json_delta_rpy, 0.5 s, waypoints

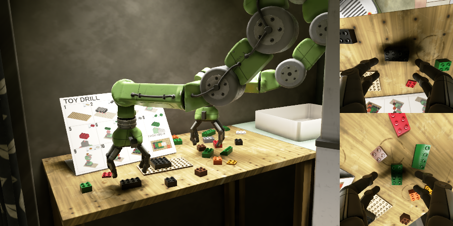R 400 -129 59, 0 0 -100, -96 -28 0, 80, tips 19 -48 146, 18 48 147, -18 48 147, -18 -48 147. L 470 247 53, 10 -6 -99, 53 85 0, 80, tips 18 48 147, 18 -47 146, -18 -47 146, -18 48 146. Base. Camera -233 901 427, 61 -77 -20, -79 -62 -4

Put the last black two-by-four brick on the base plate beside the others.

{"right": {"position": {"x": 0.2, "y": 0.1, "z": -0.1}, "grip": 0.63, "thumb": {"thumb_x": 0.2, "thumb_y": -0.3, "thumb_z": 0.0}, "index": {"index_x": 0.0, "index_y": -0.4, "index_z": 0.0}, "middle": {"middle_x": 0.0, "middle_y": -0.4, "middle_z": -0.1}, "ring": {"ring_x": 0.0, "ring_y": -0.3, "ring_z": 0.0}}, "left": {"position": {"x": -0.5, "y": 0.4, "z": -27.4}, "rotation": {"roll": -0.1, "pitch": 0.2, "yaw": 0.0}, "grip": 0.64, "thumb": {"thumb_x": 0.0, "thumb_y": 0.1, "thumb_z": 0.0}, "index": {"index_x": 0.0, "index_y": -0.2, "index_z": 0.0}, "middle": {"middle_x": 0.0, "middle_y": -0.2, "middle_z": 0.0}, "ring": {"ring_x": 0.0, "ring_y": 0.2, "ring_z": 0.0}}, "base": {"forward": 0.2, "left": 0.1, "turn_left": 0.0}}
